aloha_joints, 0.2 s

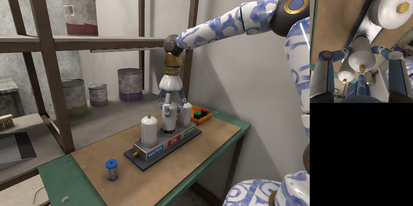R joints 40 30 48 92 -23 69 -166, 532 -42 174, 0 2 -100, -100 2 0, 52, tips 0 -32 146, 30 18 146, -30 18 146. Torso joints 472. Base. Camera 151 445 460, 64 -67 -38, -72 -70 3
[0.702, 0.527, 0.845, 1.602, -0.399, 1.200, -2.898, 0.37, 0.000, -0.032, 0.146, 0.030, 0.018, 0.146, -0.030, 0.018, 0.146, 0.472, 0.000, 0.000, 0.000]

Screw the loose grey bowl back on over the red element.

[0.701, 0.530, 0.843, 1.610, -0.403, 1.188, -2.895, 0.26, 0.000, -0.003, 0.132, -0.008, -0.004, 0.124, 0.007, -0.003, 0.124, 0.472, 0.000, 0.000, 0.000]
